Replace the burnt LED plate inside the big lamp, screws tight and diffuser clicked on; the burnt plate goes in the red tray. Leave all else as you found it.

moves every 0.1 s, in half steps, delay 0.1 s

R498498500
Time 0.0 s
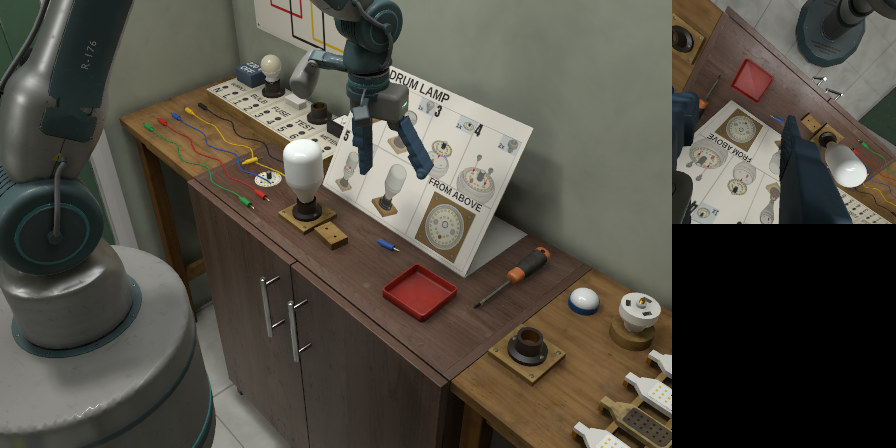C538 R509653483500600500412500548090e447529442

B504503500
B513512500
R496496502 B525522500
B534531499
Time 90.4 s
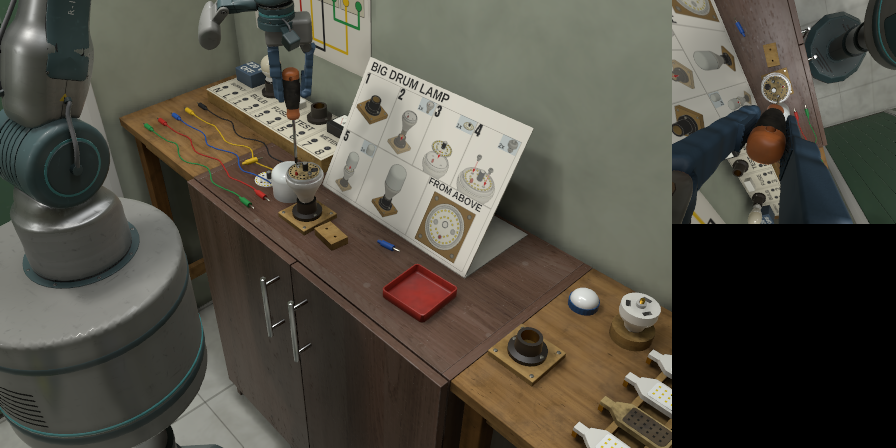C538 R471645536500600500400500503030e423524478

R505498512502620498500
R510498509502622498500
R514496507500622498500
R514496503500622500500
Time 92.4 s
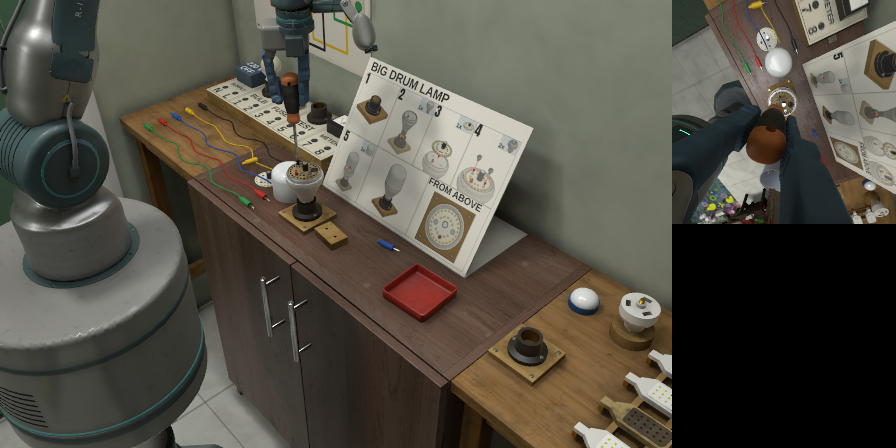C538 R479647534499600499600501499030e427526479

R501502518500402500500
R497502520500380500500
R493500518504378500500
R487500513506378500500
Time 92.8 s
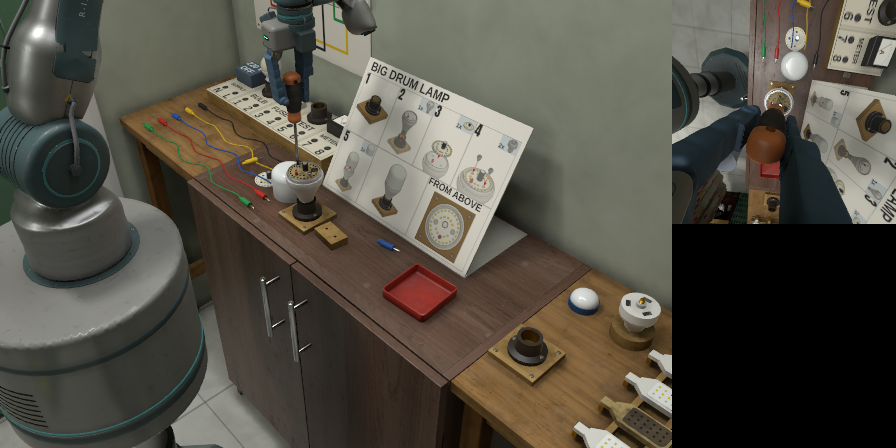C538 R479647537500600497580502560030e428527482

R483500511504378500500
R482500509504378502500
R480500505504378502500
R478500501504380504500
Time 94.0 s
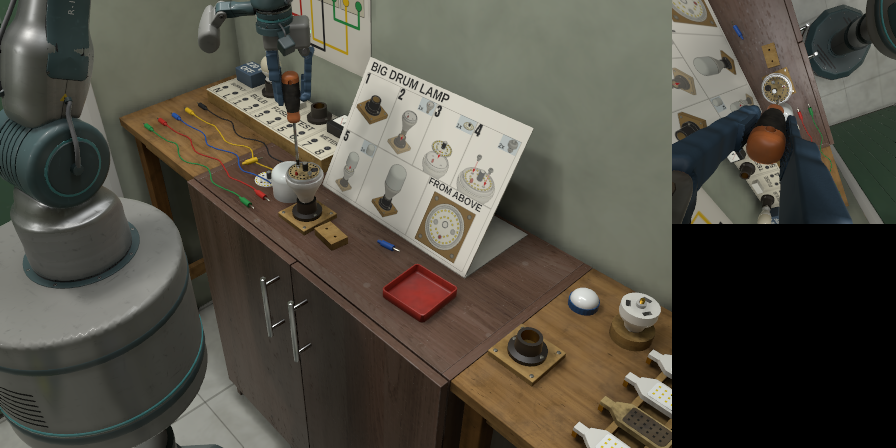C538 R471647535502600502403502477030e423524477

R503500480496380502500
R507500482496380502500
R511500485496380500500
R513500489496380500500
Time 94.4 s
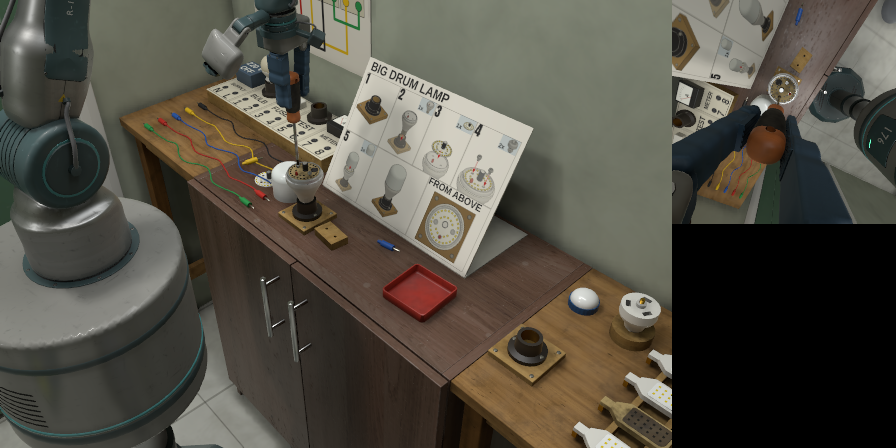C538 R473647532500600502446502416030e423523476

R512500491496390498500
R506492496
R496484500498500498500
R488484501498560498500
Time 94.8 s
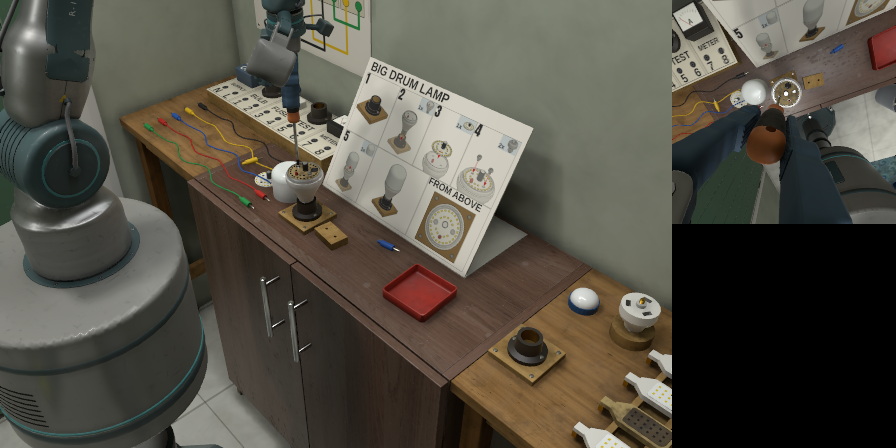C538 R475646531499600501501501400030e425524476

R484490505500600500500
R486496509500620500500
R487498511500622500500
R489498513500622500500
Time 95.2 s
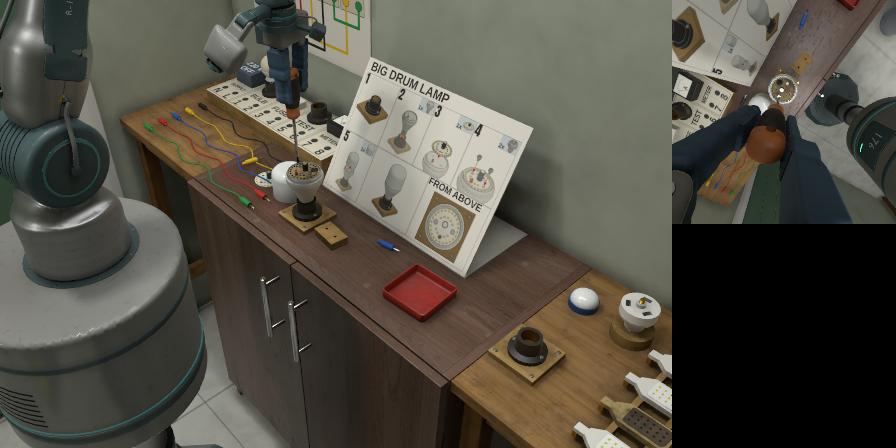C538 R472645533500600500435500424030e423523476

R493498514502622500500
R497498514502622500500
R501498514502622500500
R503498514502622500500
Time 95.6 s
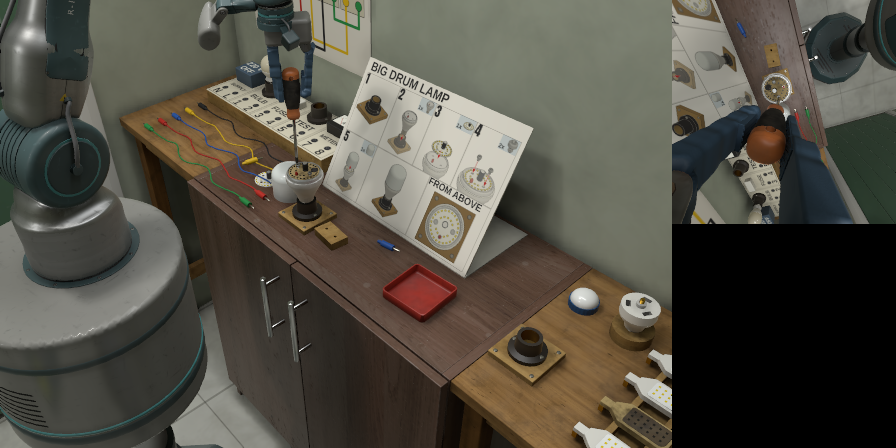C538 R472645536501600500401500514030e423524478

R505498512502620500500
R509498511500620500500
R512496507500622498500
R514498503500622498500
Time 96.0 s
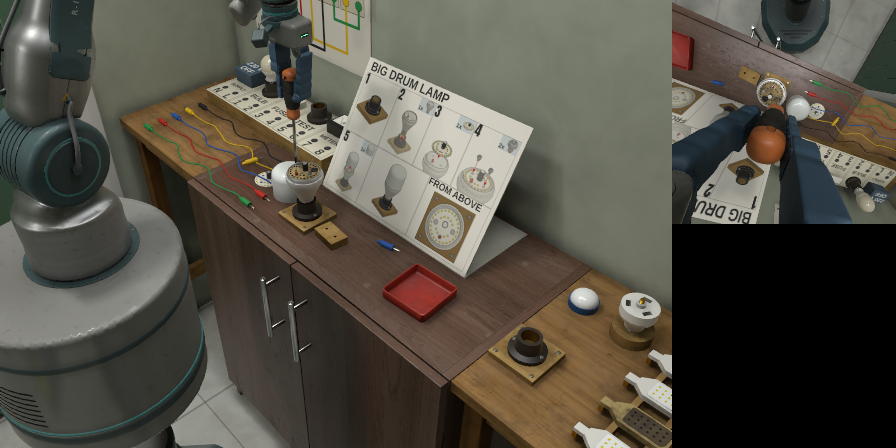C538 R473645539500600500439500579030e424525480

R514498499500622498500
R514498495500622500500
R512498493500622498500
R511498489500622498500
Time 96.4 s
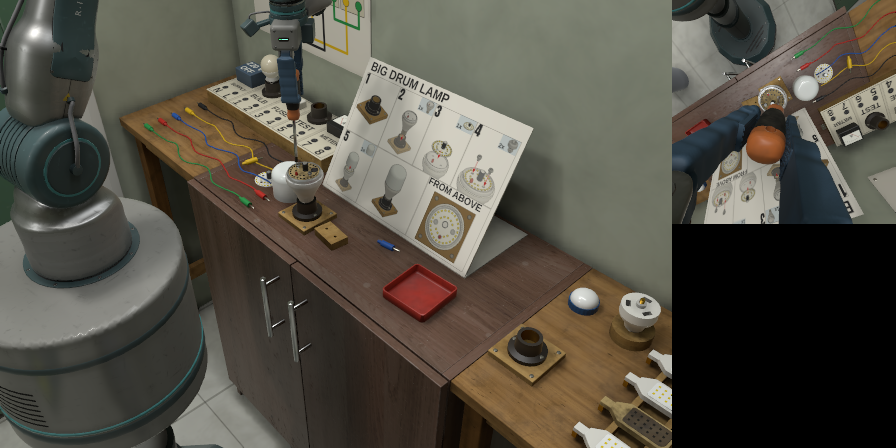C538 R477645539500600500523500597030e426526481

R509496486500622498500
R507496484498622500500
R503498484498618500500
R501498486498600500500
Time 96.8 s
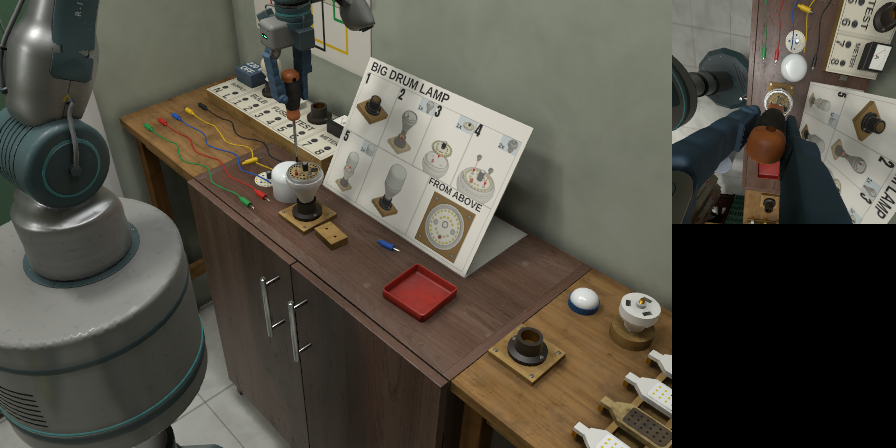C538 R479645536500600499590501543030e427526480

R499498488498574498500
R496504492498540500500
R496510496500514500500
R498508498
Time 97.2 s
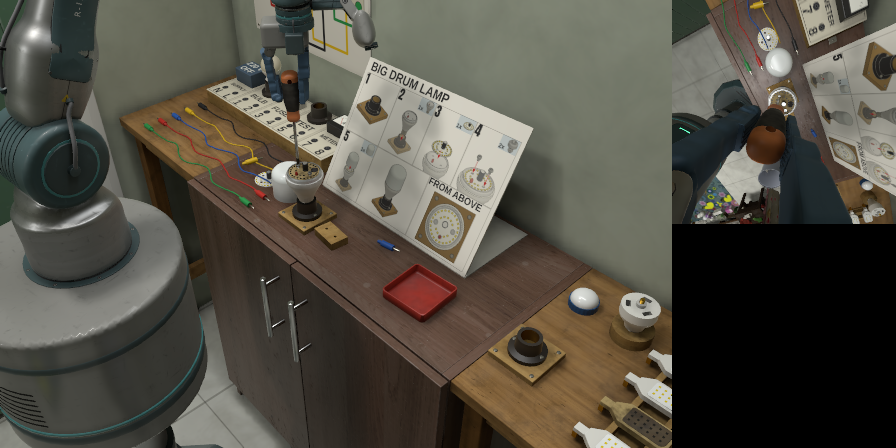C538 R479646534499600499600501499030e427526479

R498502500500502500500
hold
hold
R500502508502450500500
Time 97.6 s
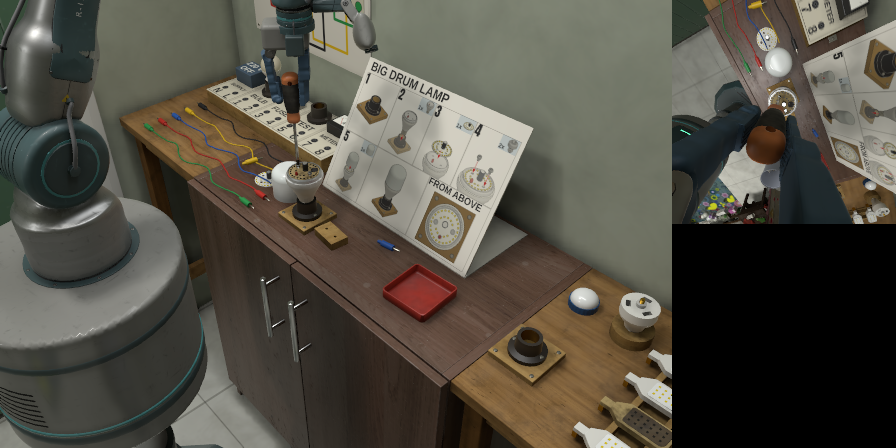C538 R479647534499600499600501498030e428526479

R501502516502402500500
R497502520502380500500
R491502518504380500500
R487500515504378500500
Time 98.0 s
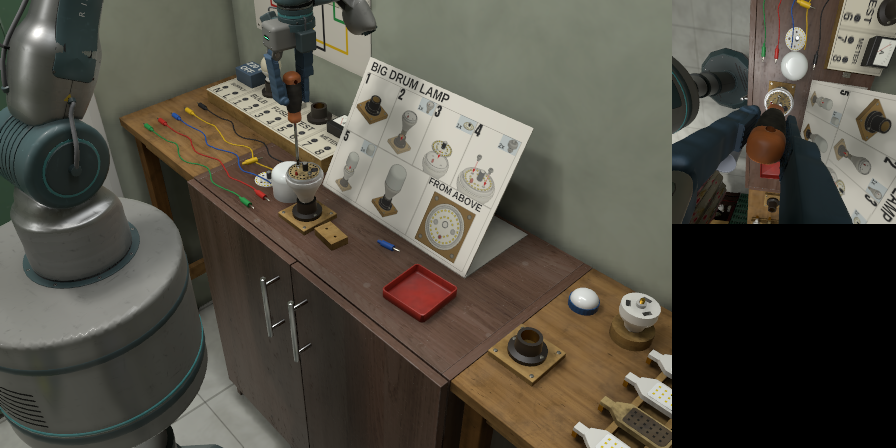C538 R479647537499600497580502560030e428527481

R483500513504378500500
R482500509504378502500
R480500505504378502500
R478500499504378504500
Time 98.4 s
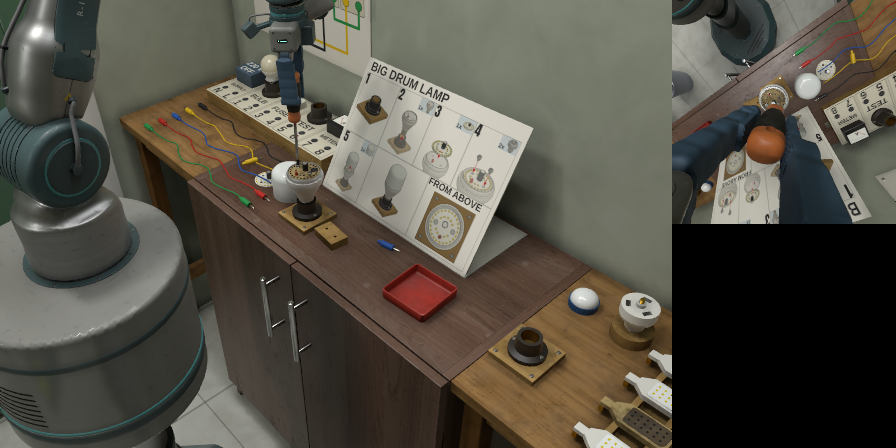C538 R476647539502600497505502600030e427527482

R478500497504380504500
R480500493502380504500
R481500489502378504500
R485500485500378504500
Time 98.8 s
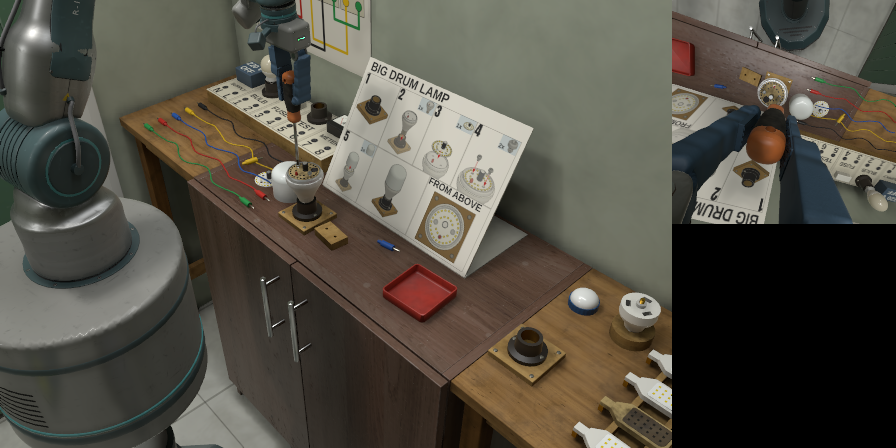C538 R473647538503600500427502568030e424525480

R487500483500380504500
R491500482500380504500
R495500480498380504500
R499500480498380504500
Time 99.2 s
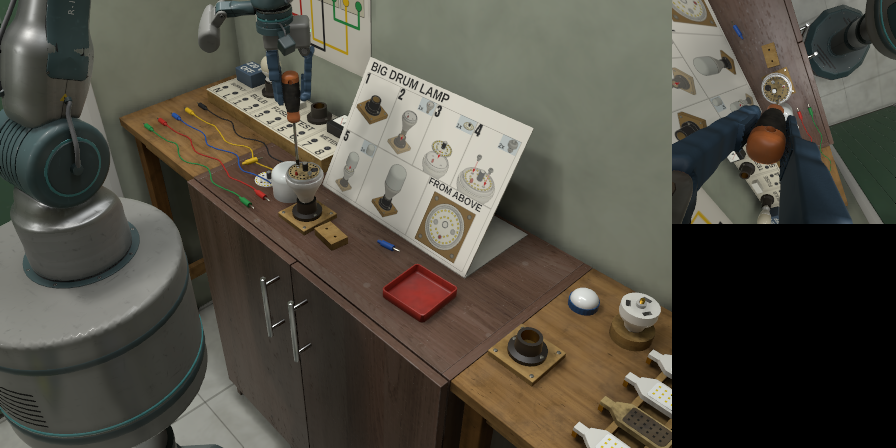C538 R471647535502600502401502488030e423524478

R503500480498380502500
R507502482498380502500
R511500485498380500500
R513500489496380500500
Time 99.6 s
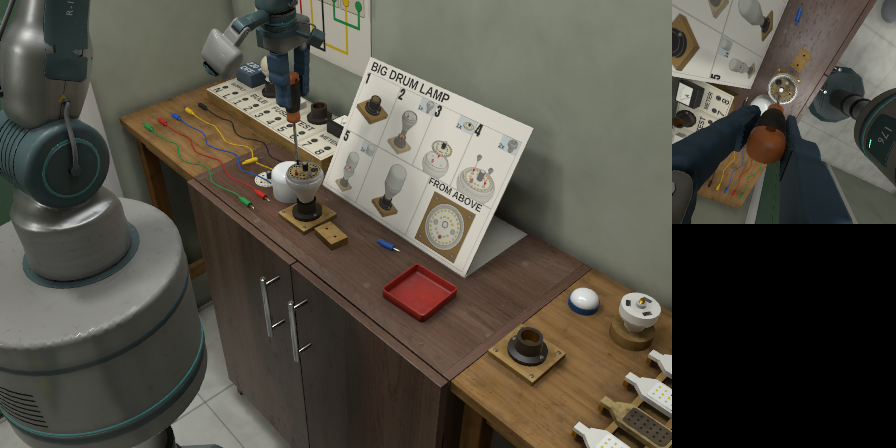C538 R473647532500600502446502416030e423523476

R514500491498388500500
R508500494498428498500
R502500496498472498500
hold
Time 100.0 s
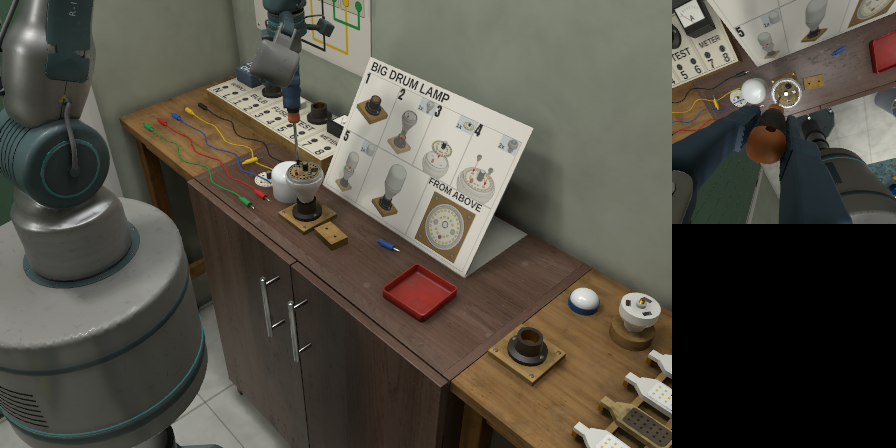C538 R475647531498600501507502400030e425524476

hold
R500494496
R500484496498502498500
R503468490498510498500
R507456484496522498500
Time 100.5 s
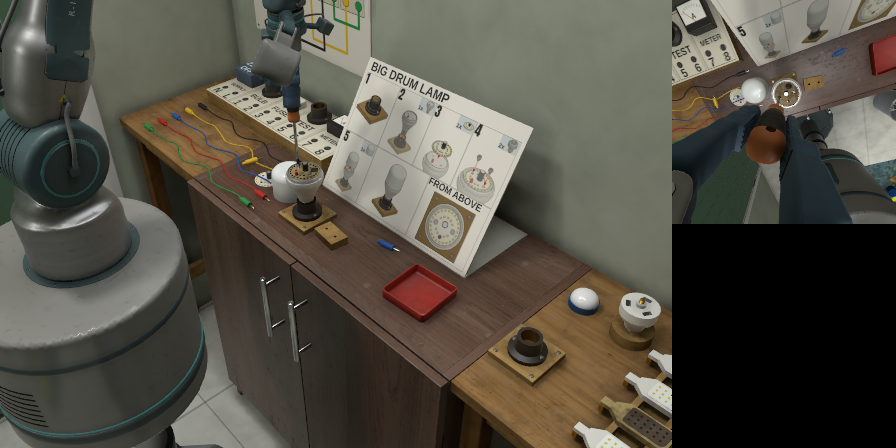C538 R475646531498600501507501400030e424524476

R513448473498546498500
R522448461498568500500
R531454450498588500500
R537466444496600500500
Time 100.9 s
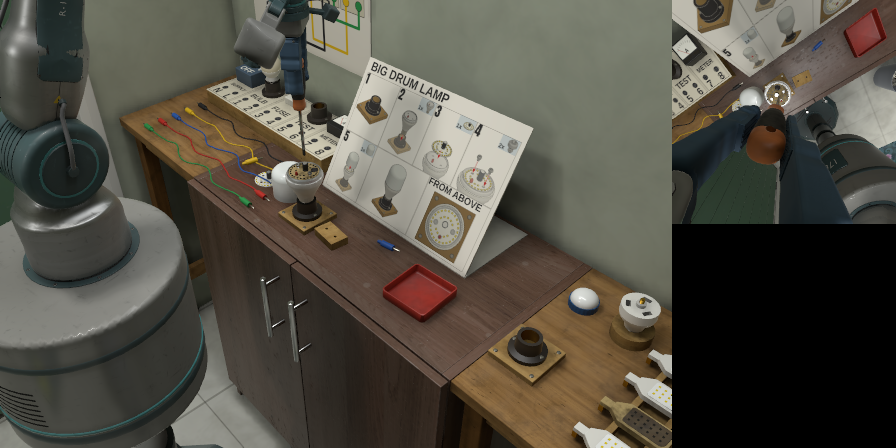C538 R478636526500600500476500403030e421521470

R541474442494606500500
R543480442492608500500
R545486444490608499500
R547490446490608497500
